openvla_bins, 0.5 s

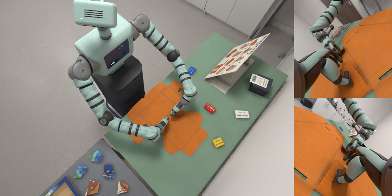R 121 175 1149, 20 25 95, 66 -75 6, 20, tips 13 17 91, 14 61 91, 5 37 63. L 190 108 1175, -12 56 82, 68 -55 47, 20, tips 14 -17 91, 14 -61 92, 5 -37 63. Base. Camera 1143, -4 -41 -91

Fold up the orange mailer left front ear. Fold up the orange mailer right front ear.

109 111 87 120 122 132 60 129 129 127 128 128 128 128 128 128 126 94 94 135 134 125 60 128 127 128 128 128 128 128 128 128 128 128 128
